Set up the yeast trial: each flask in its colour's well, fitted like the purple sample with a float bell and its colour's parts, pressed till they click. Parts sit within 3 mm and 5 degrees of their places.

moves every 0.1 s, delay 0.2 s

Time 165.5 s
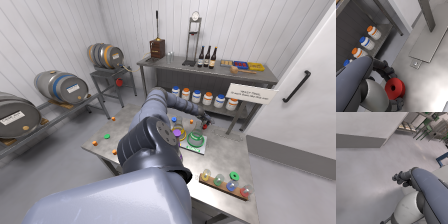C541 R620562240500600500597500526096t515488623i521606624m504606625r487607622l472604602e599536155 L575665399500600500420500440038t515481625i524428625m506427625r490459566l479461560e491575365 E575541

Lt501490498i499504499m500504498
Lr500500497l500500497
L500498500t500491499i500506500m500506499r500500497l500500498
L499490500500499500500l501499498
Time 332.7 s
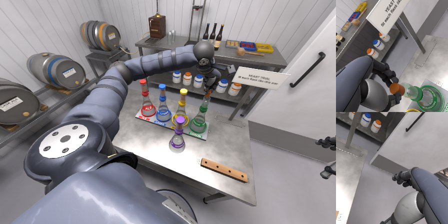C548 R620585279500600500564500577096t515488623i521606624m504606625r487607622l472604602e630550184 L555587362499600499424499435016t515470624i524438625m506439625r490458556l478458551e457558353 E539548

L499500500
hold
L499501500
L498505500
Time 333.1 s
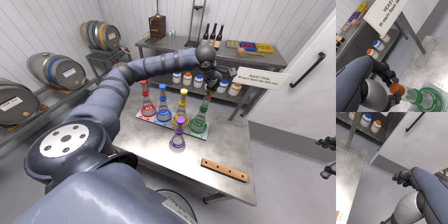C548 R620585279500600500564500577096t515488623i521606624m504606625r487607622l472604602e630550184 L556588362500600499424499435016t515470624i524438625m506439625r490458556l478458551e459559353 E539548

L497510501501501499500
L498512501
L499511501e496500500
L500508500e498499500
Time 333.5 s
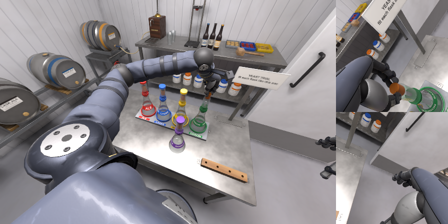C548 R620585279500600500564500577096t515488623i521606624m504606625r487607622l472604602e630550184 L555591362500600500423500436016t515470624i524438625m506439625r490458556l478458551e458560352 E539548

L500505500t500493498i500503499m500504498r500499500
Lt500498500i500501500m500501500
L500501500t500501500i500499500m500499500r500501500
Lt500502500i500498500m500498500r500501500
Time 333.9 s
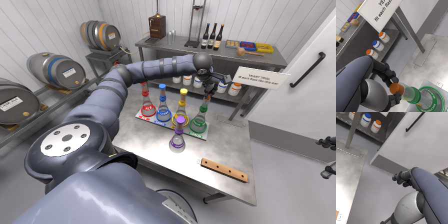C548 R620584279500600500564500577096t515488623i521606624m504606625r487607622l472604602e630550184 L555594362500600500423500436017t515470624i524438625m507439625r490457556l478458551e457560352 E539548

Li500498500m500498500
Lt500501500
Lt500502500i500498500m500496500r500500501l500501501
Li500498500r500502503
